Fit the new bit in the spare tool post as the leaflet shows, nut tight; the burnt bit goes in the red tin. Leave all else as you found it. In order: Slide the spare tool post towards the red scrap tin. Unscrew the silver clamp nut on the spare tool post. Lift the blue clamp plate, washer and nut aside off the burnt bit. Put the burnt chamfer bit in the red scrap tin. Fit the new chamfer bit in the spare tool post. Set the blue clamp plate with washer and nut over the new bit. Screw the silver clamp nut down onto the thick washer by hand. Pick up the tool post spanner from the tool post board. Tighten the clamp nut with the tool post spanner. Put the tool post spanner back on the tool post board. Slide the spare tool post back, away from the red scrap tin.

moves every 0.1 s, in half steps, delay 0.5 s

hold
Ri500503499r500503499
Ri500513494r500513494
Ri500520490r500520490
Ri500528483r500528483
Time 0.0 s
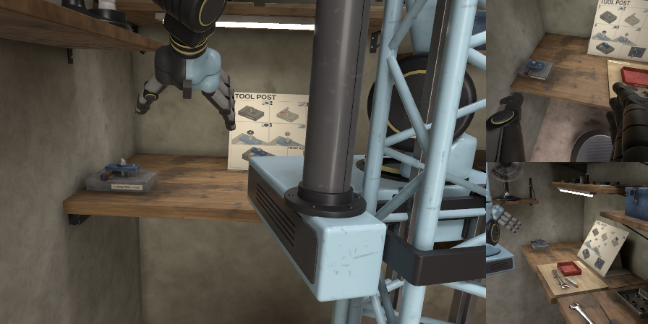C514 R473515428486564575599503516152t500408676i530590678m500590678r470590678e555381381

Ri500521485r500521485
Ri500511491r500511491
Ri500505496r500505496
hold
Ri500507494r500507494
R500494500t500504500m500497500
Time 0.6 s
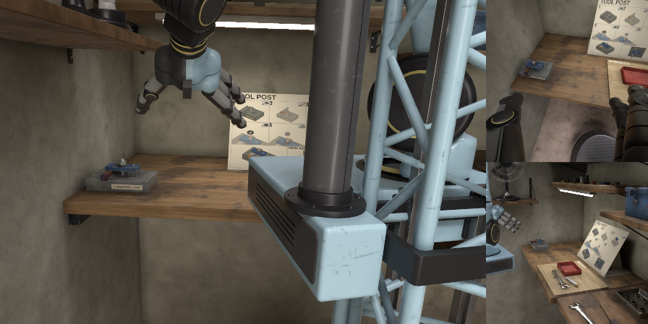C514 R473515428486564575599503516152t500407676i530616665m500590678r470616665e555381381

R500484500t500507500m500493500
R502484499t500510500m500490500
Rt500510499m500490499
R500498500t500510499m500490499
Rt500508500m500490500
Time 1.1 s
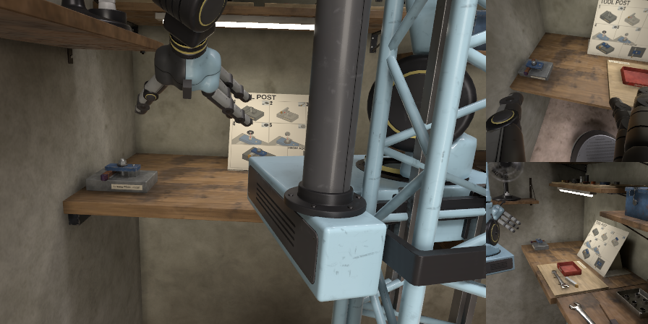C514 R473515428486565575599503516152t500408676i530623659m500590678r470623659e555381381

Rt500506500m500490500
Rt500506500m500495500 B498500500
Rt500507500m500495500 B491500500
Rt500508500m500496500 B478500500
R501498497t500500501i500499500m500491501r500499500 B464500500
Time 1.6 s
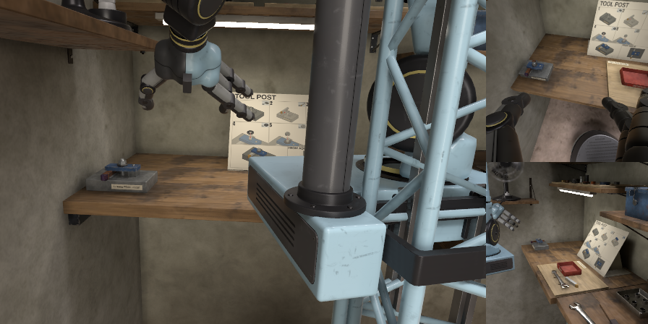C514 R473513428486565575599503516129t500422676i530625657m500574678r470625657e558380380

Rt500497500i500500499m500499500r500500499 B452500500
Rt500499499i500501499m500500499r500501499 B443500500
Rt500505499m500502500 B438500499
Rt500507500i500499501m500492500r500499501 B437500499
Rt500503500i500499501m500501500r500499501 B439500500
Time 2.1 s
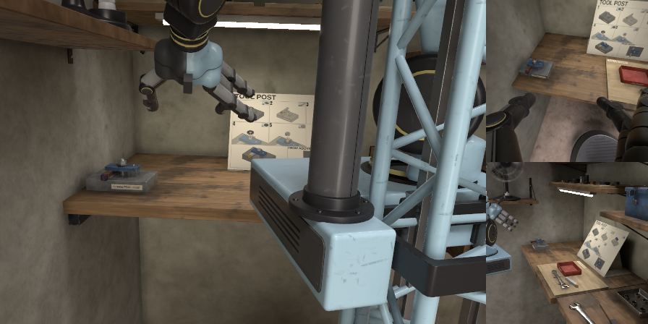C514 R474513423486565575599503516110t500431676i530625657m500565678r470625657e559380376

Rt500502500m500502500 B445500500
Rm500504500 B454500500
B466500500
B480500500
hold
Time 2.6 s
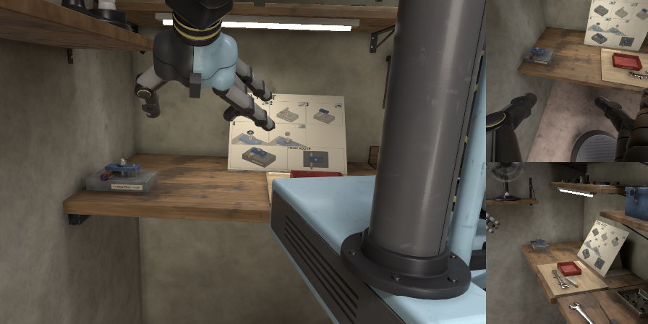C514 R481512393486564575599503516103t500434676i530624657m500560678r470624657e566380348

hold
hold
hold
hold
hold
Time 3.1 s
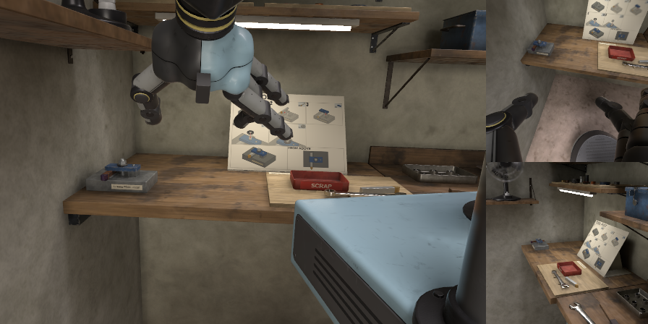C514 R486512375486564575599503516105t500434676i530625657m500563678r470625657e571380327

R500502500498502501500
R502506499497504503500
R502510499494508507500
R501512497492510507500
R501512497491512510500
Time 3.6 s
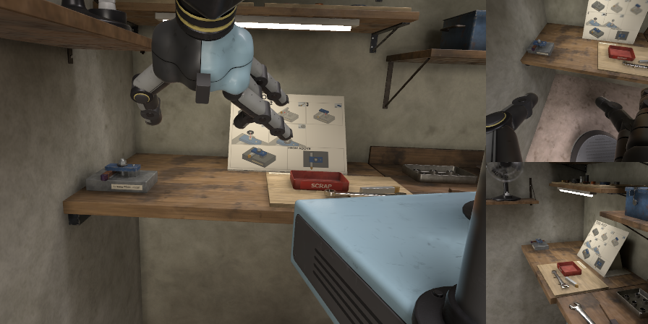C514 R485513376486564575599503516105t500435676i530624657m500563678r470624657e571380327

R501516497489516511500
R500520496486520514500
R500522494484522515500
R500524494483524517500
R499526492483526517500
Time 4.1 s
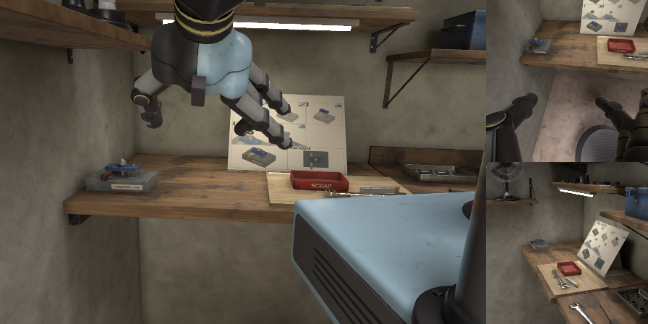C514 R486515375488567573599508509105t500435676i530624657m500563678r470624657e570381328

R496526491482530520500
R494528489478534521500
R494528489477538524500
R494530489477540524500
R489530487478542526500
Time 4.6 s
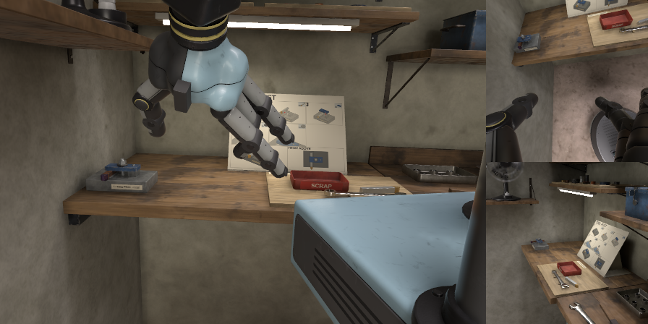C514 R486521374492575565597522488105t500435676i530624657m500563678r470624657e567381330

R486528486476546526500
R482528487476550526500
R479526489474552527500
R475524490474556527500
R472522489474558529500
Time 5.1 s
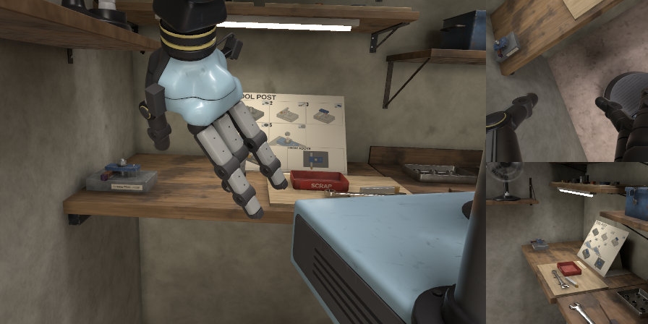C514 R484528371495585552581534452105t500435676i530624657m500563678r470624657e563381333

R469522492474560529500
R464520496473564529500
R461516500472566528500
R458514503472568528500
R455512506472570528500
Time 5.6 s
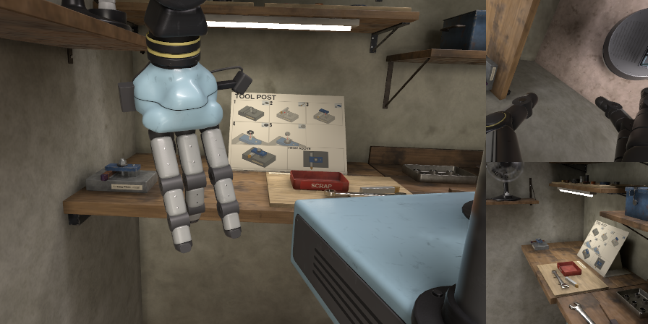C514 R479535367494594534538534414105t500435676i530624657m500563678r470624657e558382337

R452508514472572528500
R450506521474574527500
R450504525474574527500e486508531
R448502532472576528500
R449500540472576528500
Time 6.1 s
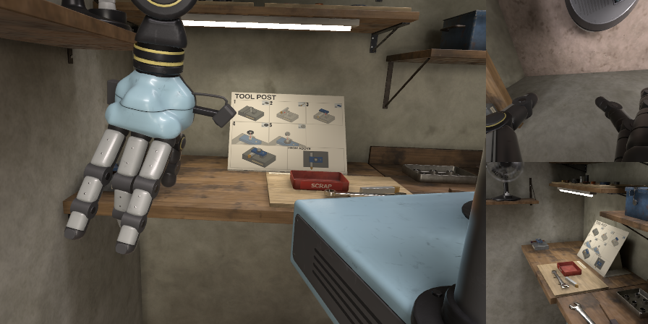C514 R468540366485597517474513404105t500435676i530624657m500563678r470624657e553384343

R451500546472576528500
R454496554472576528500
R459496560471576526500
R461496566473576525500
R463496572474576527500
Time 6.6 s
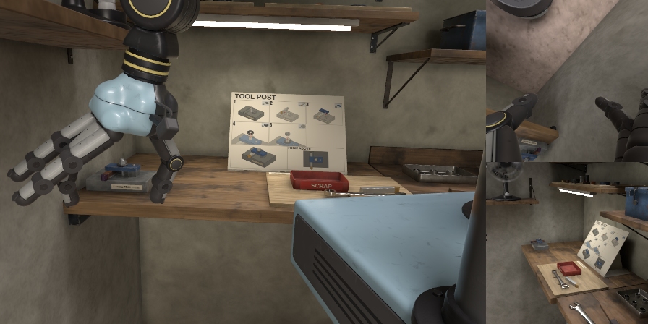C514 R455541372470595508420479444105t500435676i530624657m500563678r470624657e548386350

R470496573474574527500
R477494581476572526500
R480494584476570526500
R485496585476570526500
R492496588478568526500e493512526
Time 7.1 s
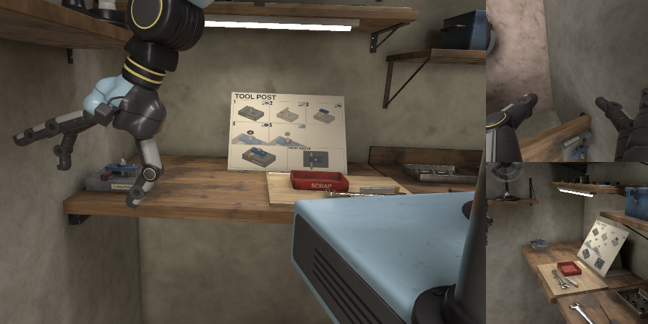C514 R442540388455589510413454515105t500435676i530624657m500563678r470624657e544389357

R497496584479566525500e491510521
R503496582480564527500e491510522
R508498585482562526500e494510524
R511498581484558525500e494512524
R516500577485556523500e495512521
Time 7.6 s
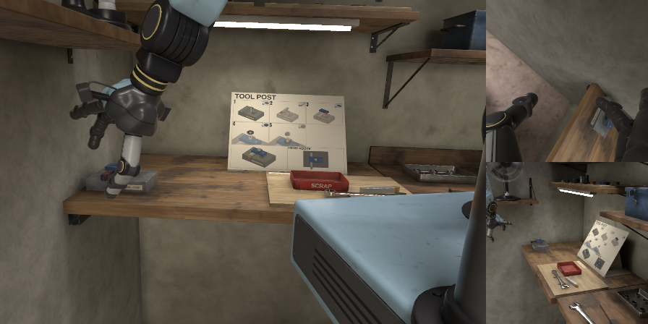C514 R437539410446581523455449573105t500435676i530624657m500563678r470624657e542393366

R521500573485552523500e495510521
R525502572487550522500
R523500568489548521500
R525502561491544521500
R527502556490542519500
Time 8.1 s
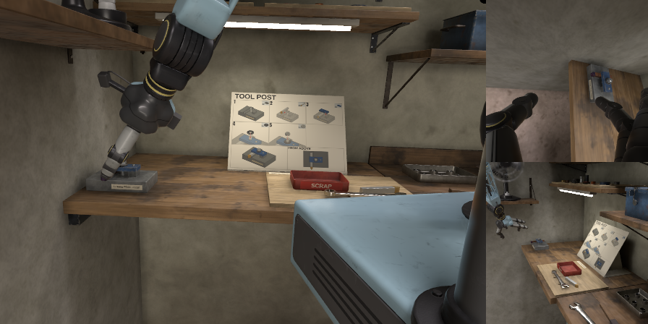C514 R438538432446574539514462591105t500435676i530624657m500563678r470624657e540396372

R528502552491538516500
R526502546493534515500e493508509
R524502542495530515500
R522502537496528512500
R521502533497524510500
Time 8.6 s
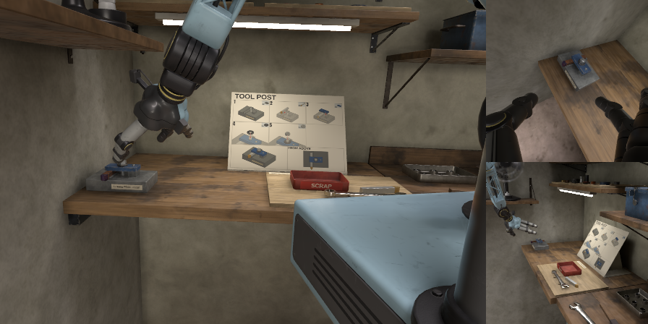C514 R444539450452570553557480579105t500435676i530624657m500563678r470624657e539398378

R518502525497520510500
R516502520496516508500
R512502515498512507500
R508500510500508504500
R505500507501506502500
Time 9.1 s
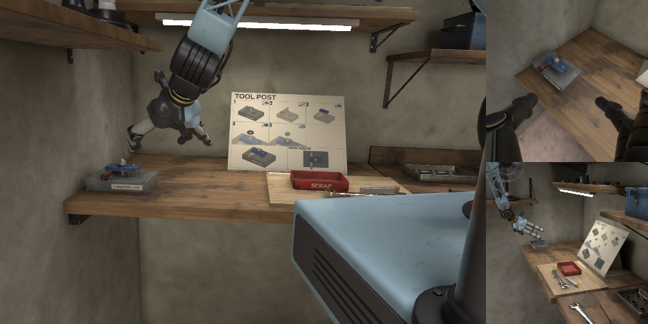C514 R451539462459568561580494560105t500435676i530624657m500563678r470624657e539400381

R503500503
hold
hold
hold
hold
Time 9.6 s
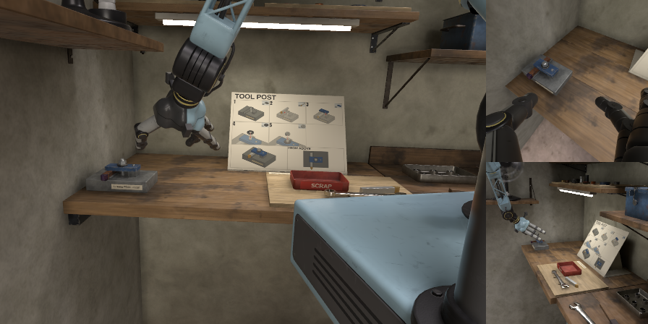C514 R454540466462567564586500551105t500435676i530624657m500563678r470624657e539401383

Re507500506
Re516502515
Re524504523
R500500500e525506527
Re526506529
Re526508529
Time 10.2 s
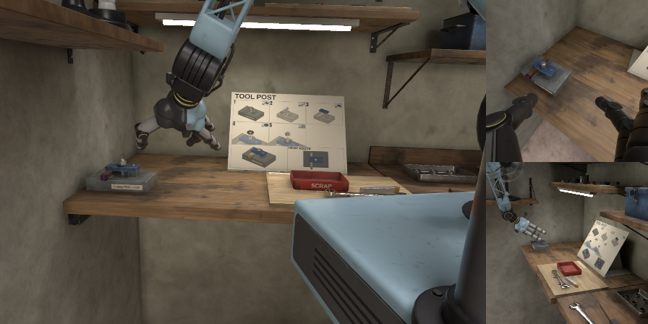C514 R454540466463567565587500550105t500435676i530624657m500563678r470624657e538401383

Re528508528
Re528510530
Re529510532
Re529512532
Re529514532
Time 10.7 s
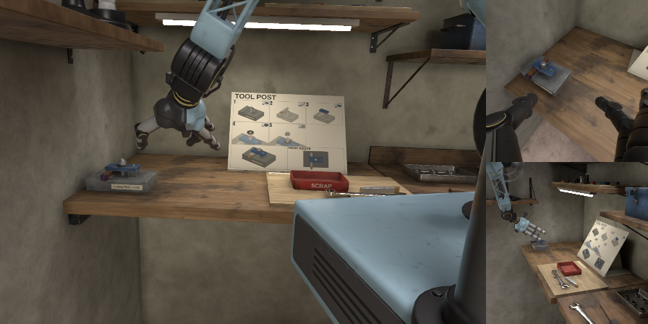C514 R454540466463567565587500550105t500435676i530624657m500563678r470624657e544403389

Re530516534
Re530516536
R500500500e532518535
Re533520537
Re533524537
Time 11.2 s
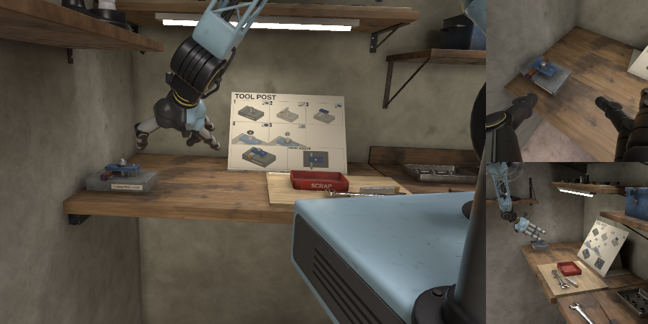C514 R454540466463567565587500550105t500435676i530624657m500563678r470624657e550405397

Re534524539
R500502500e534528539
Re534530541
Re534532541
Re534534541
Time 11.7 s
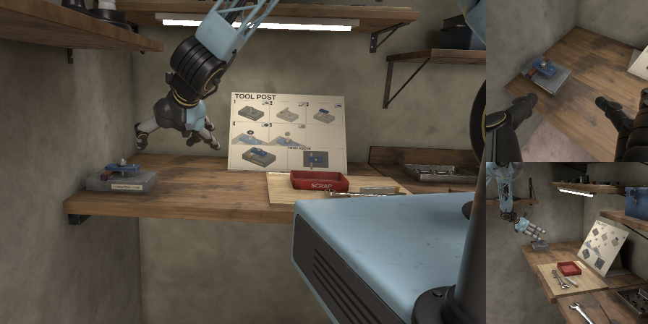C514 R454540466463567565587500550105t500435676i530624657m500563678r470624657e558410405

Re534536541
Re534540541
R498500501500498500500e535544542
Re534546541
R500500500e533548541
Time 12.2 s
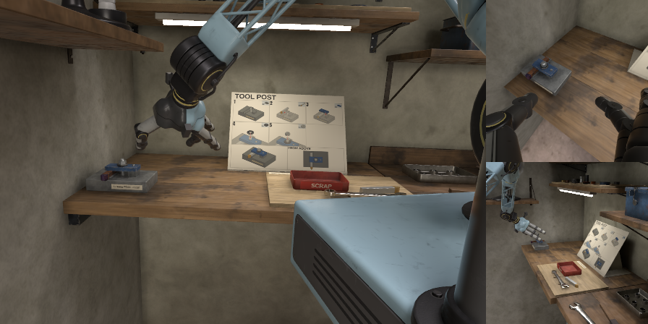C514 R454540466463567565587500550105t500435676i530624657m500563678r470624657e566417415

R499500498501500502500e532552539
Re530556540
Re529558538
Re527560539
Re527562537
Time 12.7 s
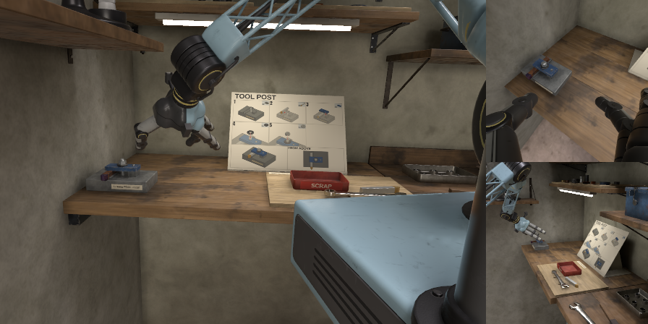C514 R454540466463567564587499550105t500435676i530624657m500563678r470624657e575427426

Re523564534
Re523568532
Re520570531
R500500500e518572530
Re513560523
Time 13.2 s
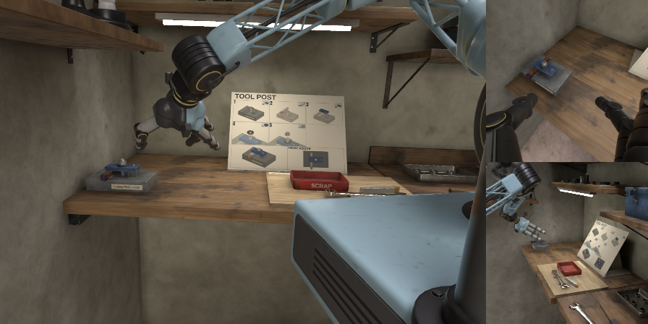C514 R454540466463567564587500550105t500435676i530624657m500563678r470624657e582441436

hold
hold
hold
hold
R489506506503500501500
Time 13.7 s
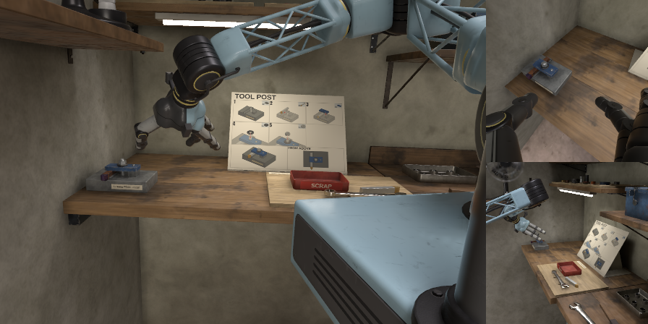C514 R454540466463567564587500550105t500435676i530624657m500563678r470624657e588459444

R477512513505502502500
R457524522510504505500
R442530528514508508500e435544516
R435532531516510509500e422550514
R435532531514514508500e416546510
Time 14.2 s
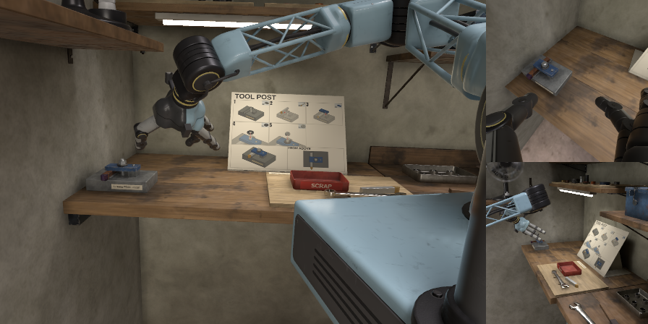C514 R454540466463567564587500550105t500435676i530624657m500563678r470624657e589462445

R438526529510518505500e410540504
R442522528508522504500
R446516527505528502500
R447512524504532500500
R448510522502536499500
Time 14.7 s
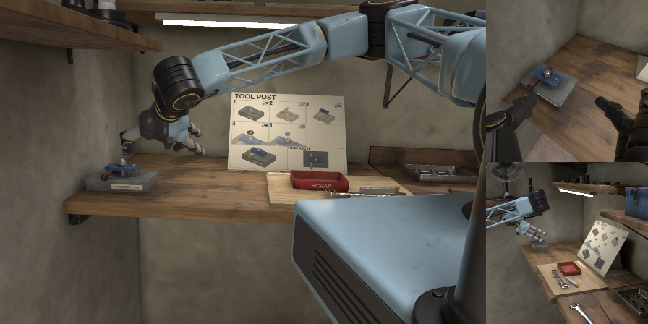C514 R443546472463559572589500546105t500435676i530624657m500563678r470624657e576471448

R449512523502536499500
R452510525502536499500
R455510521504534499500
R470506511504522499500
hold
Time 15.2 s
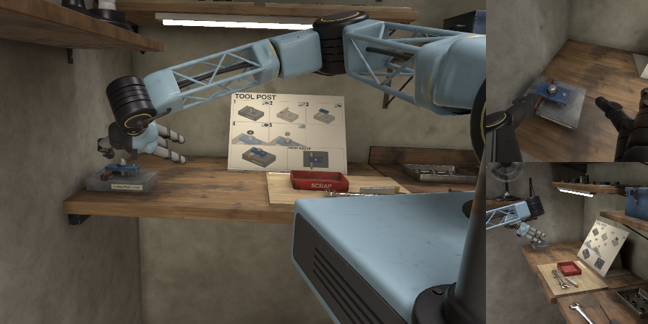C514 R428551480479554581597500526105t500435676i530624657m500563678r470624657e551479447

hold
R503498501
R498502501
R501512508
R503524514e504524505
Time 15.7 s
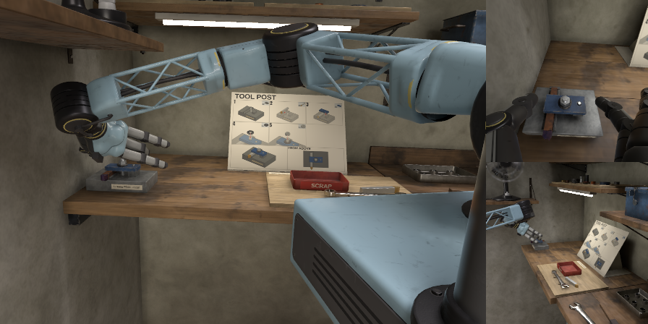C514 R417554485503553585600499497105t500435676i530624657m500563678r470624657e526487439

R504532516e504524505
R502530512500498500500e506516504
R503524507e503512503
R503522501
R500514500
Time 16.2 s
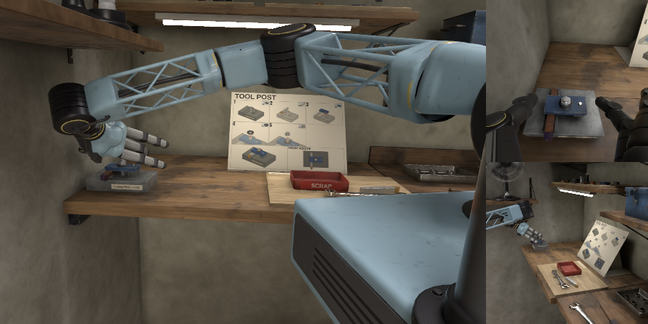C514 R417554486503553585600499497105t500435676i530624657m500563678r470624657e526487439

hold
hold
Rt500503500m500498500
Rt500506500m500495500
Rt500509500m500492500
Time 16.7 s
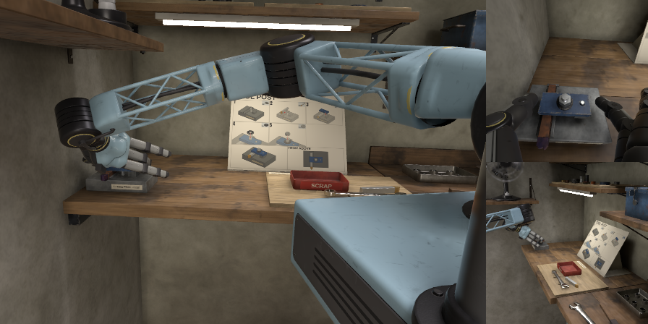C514 R418562489503553585600499497105t500435676i530624657m500563678r470624657e526492440

Rt500510500m500490500
Rt500508500m500489500
Rt500495500m500499500
Rt500503500i500498502m500490499r500498502
Rt500515499i500493506m500473496r500493506
Rt500531496m500455489
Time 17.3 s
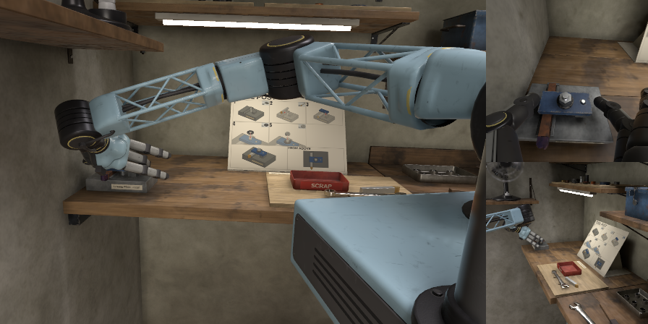C514 R418562488503553585600499497096t500439676i530624657m500559678r470624657e526492440

R500500500t500530496i500492506r500492506
Rt500533495i500492506m500455488r500492506
Ri500492506r500492506
Ri500492505r500492505
Ri500492505r500492505
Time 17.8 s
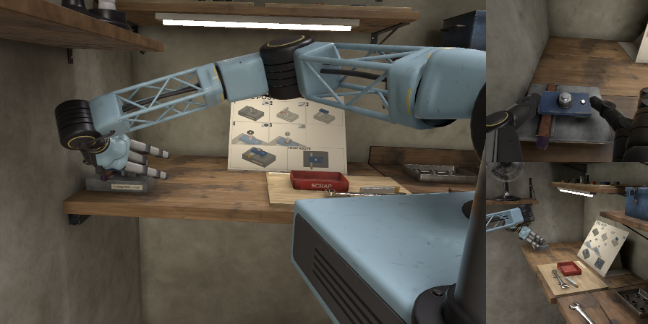C514 R418562489503553585600499497085t500442676i530622659m500550678r470622659e526492440

Ri500492505r500492505
R502500499i500492505r500492505
R506500500
R513500500
R519500499
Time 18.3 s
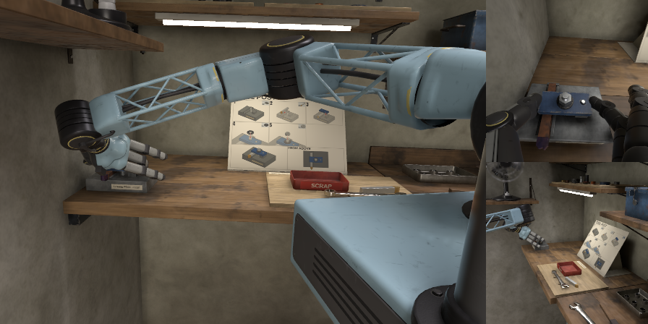C514 R418562489503553585600499497083t500443676i530610668m500549678r470610668e526492440

R523500498
R529500498
R537500497
R545500500
R551500500
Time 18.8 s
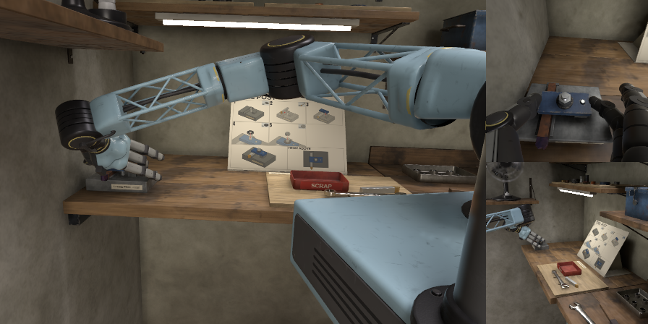C514 R418562489503553585600499498083t500442676i530600675m500548678r470600675e527492440

R557500498
R558498500t500547498m500474491
R548498503t500546498m500478492
Rt500546499m500482494
Rt500545500m500485495
